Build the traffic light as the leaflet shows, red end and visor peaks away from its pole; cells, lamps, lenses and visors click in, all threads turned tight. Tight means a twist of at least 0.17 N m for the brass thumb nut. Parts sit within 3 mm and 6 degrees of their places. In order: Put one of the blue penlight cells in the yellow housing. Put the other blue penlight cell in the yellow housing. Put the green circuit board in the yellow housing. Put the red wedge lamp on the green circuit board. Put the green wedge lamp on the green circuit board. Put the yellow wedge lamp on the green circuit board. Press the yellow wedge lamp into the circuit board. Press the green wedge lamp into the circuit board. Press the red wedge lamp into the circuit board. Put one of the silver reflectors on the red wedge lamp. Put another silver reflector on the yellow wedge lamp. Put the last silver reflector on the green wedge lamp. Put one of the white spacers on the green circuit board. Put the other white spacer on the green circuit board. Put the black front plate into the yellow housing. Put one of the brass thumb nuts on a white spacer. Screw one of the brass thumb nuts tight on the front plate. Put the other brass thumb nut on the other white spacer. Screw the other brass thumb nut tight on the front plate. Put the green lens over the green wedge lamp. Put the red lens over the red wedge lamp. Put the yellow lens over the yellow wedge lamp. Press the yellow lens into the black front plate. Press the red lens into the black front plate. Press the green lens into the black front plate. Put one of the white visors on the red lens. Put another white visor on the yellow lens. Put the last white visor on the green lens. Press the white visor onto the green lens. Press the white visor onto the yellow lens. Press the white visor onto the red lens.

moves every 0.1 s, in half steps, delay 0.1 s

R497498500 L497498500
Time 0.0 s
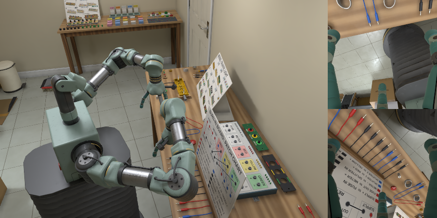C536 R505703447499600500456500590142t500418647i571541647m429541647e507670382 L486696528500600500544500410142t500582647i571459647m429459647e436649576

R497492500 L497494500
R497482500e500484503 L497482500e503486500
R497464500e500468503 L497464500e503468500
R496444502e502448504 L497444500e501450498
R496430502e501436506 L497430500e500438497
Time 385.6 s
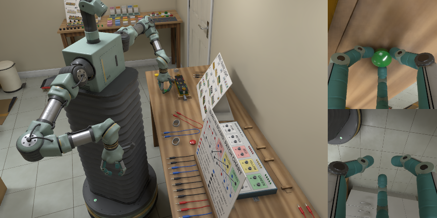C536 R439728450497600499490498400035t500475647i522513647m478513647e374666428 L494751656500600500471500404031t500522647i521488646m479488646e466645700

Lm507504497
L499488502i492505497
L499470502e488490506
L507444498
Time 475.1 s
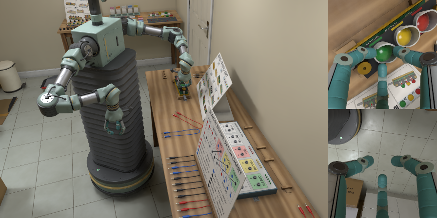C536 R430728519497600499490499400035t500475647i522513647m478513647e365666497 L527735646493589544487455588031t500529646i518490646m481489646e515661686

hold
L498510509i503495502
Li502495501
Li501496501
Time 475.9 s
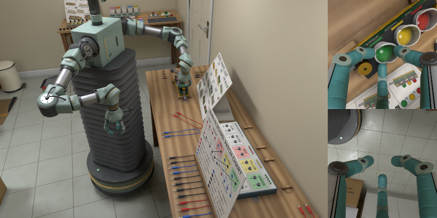C536 R430728519497600499490499400035t500475647i522513647m478513647e365666497 L527735646494589546488454588033t500530647i519488647m482490647e515661686

Li499503500
Li498503500m501500500
hold
hold
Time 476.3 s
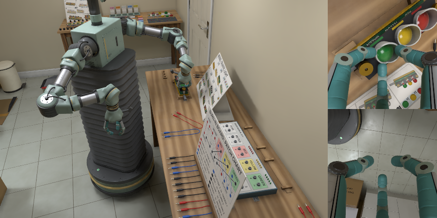C536 R430729519497600499490499400035t500475647i522513647m478513647e365666497 L527736646493587548488452587033t500532647i518490647m482490647e515662683

L497526518499500502500i500498499m499500499
L497532518502500501500i501497499m498499499
hold
Lt500498500i500498500
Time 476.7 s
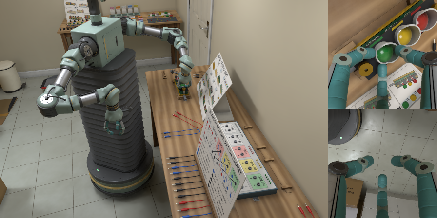C536 R430728519497600499490499400035t500475647i522513647m478513647e365666497 L527736646493587550488450586034t500533646i519488646m481489646e515662682

Li499500501m500500501
Li498501501m502501501
Li499500500m502501500
Lm502500500
L497524518t500498501
L496512515
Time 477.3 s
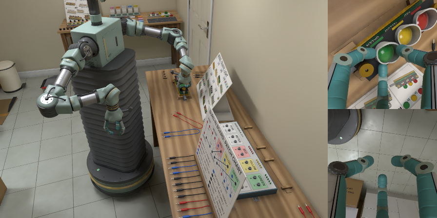C536 R430729519497600499490499400035t500475647i522513647m478513647e365666497 L527736646493586551488449585034t500534646i518490646m482490646e515662681

L497498510
L497494510494506501500
L495494509494512501500
L494494508496518499500
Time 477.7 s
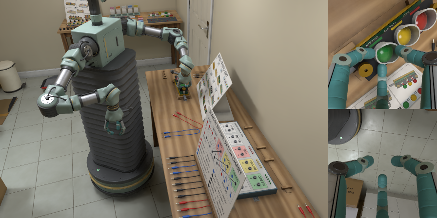C536 R430728519497600499490499400035t500475647i522513647m478513647e365666497 L527736646493586550490449586034t500532646i518488646m482489647e515661682

L495496506496518499500t500501500
L495498506m502502499
hold
L498500506500504500500t500502501i498502500m502501500
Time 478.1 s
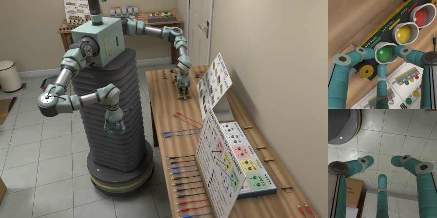C536 R430728519497600499490499400035t500475647i522513647m478513647e365666497 L526735646498587549497451587034t500532646i518487646m482488647e515660683

hold
hold
hold
L500490507
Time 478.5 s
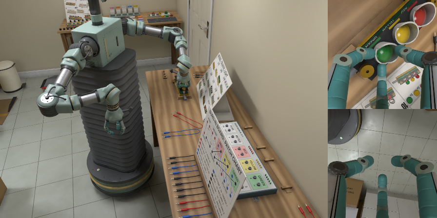C536 R430728519497600499490499400035t500475647i522513647m478513647e365666497 L526735646499587549498450587034t500532646i518488647m482488647e515660683

L498480506
L498478506
hold
Lm501500500
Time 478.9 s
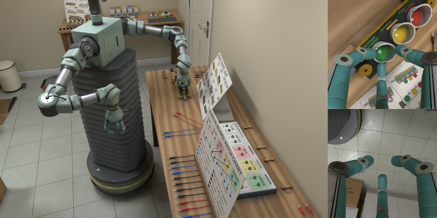C536 R430728519497600499490499400035t500475647i522513647m478513647e365666497 L526733647498587549498450587033t500533647i517489647m483489647e516659683

hold
hold
hold
Li500501500m500502499
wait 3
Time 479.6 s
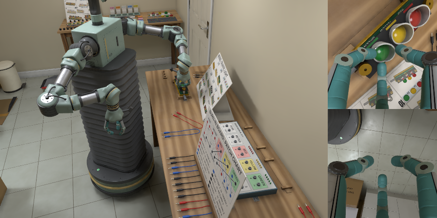C536 R430728519497600499490499400035t500475647i522513647m478513647e365666497 L526733647498587550498450587031t500533647i517490646m484490646e516658683

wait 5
L500500503496494499500
L500502503493490500500
L502506504490488500500
L501508506490488500500
L501508506493488500500
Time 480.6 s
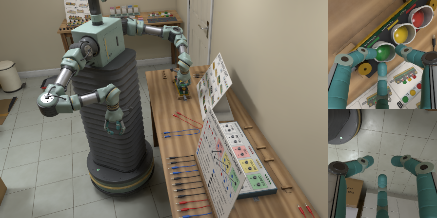C536 R430728519497600499490499400035t500475647i522513647m478513647e365666497 L527733647497588547494453588031t500533647i517490646m484490646e516659685

L499510504496488499500
L499512504498488499500m499500501
L500514507500490500500i499500501
L498514509m500499501
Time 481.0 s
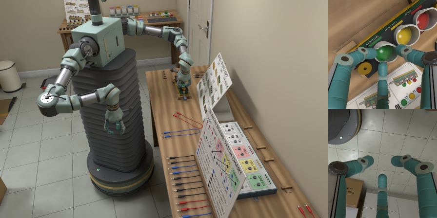C536 R430728519497600499490499400035t500475647i522513647m478513647e365666497 L527735646494590544488456589031t500534647i517490646m484492646e515661687

Lm500497501
Lm500496501
Lm499495501
hold
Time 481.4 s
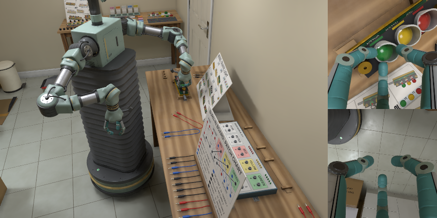C536 R430728519497600499490499400035t500475647i522513647m478513647e365666497 L527735646494590544486456589031t500534647i517491647m485493645e515661687

hold
L496518512
L496524512500500500500
hold
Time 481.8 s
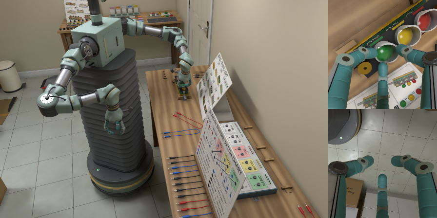C536 R430728519497600499490499400035t500475647i522513647m478513647e365666497 L527735646493590544486456589031t500534647i517491647m484492644e515662687

L496524515m502499501
L496522515m503498501
hold
Lm504498501
Lt500498500
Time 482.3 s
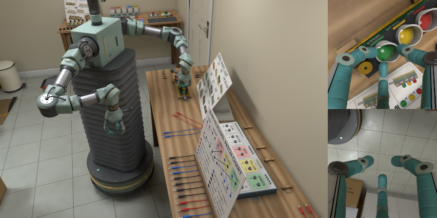C536 R430729519497600499490499400035t500475647i522513647m478513647e365666497 L527735646494590544486456589031t500536647i518493647m485494644e515662687

L495522516i499499500
L494526518499500502500
L494532518
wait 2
L493530520
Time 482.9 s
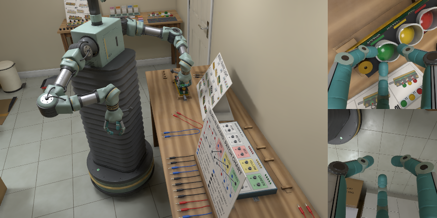C536 R430728519497600499490499400035t500475647i522513647m478513647e365666497 L527736646494590543486457589031t500537647i519493646m486494643e515662687

hold
Lt500498500m500496501
Lm499495502
L493526520
L493514515i499499500m500496501
L495500514m502497501
L496496512499494502500t500499500m503498500
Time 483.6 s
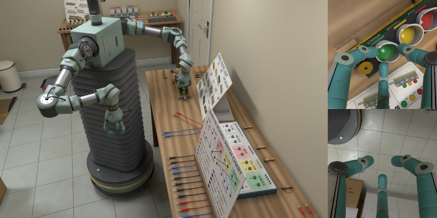C536 R430729519497600499490499400035t500475647i522513647m478513647e365666497 L527736646494590543486456589032t500537647i518493646m485494643e515662687

L497496510499488502500
L498498509500482500500m503500500
L497500508500482500500i498502499
Lm501502500
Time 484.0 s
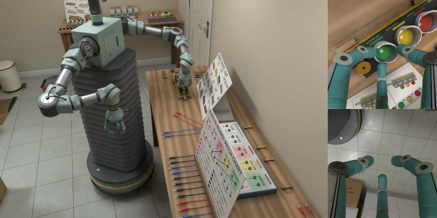C536 R430728519497600499490499400035t500475647i522513647m478513647e365666497 L527735647492590543482457588033t500535647i519491646m486491643e515662688

L496500505500492500500i499501499m500504500
Li499501500
hold
Lm500504500
